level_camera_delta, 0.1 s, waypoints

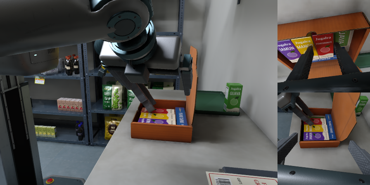R 42 117 452, 27 58 77, 94 0 -33, 128. L 44 245 676, 58 81 -9, 15 0 99, 53. Base. Camera 1166, 0 28 96, 100 0 0

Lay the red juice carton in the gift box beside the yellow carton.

R500501500499499500500 L499500500500500499500 B500500500
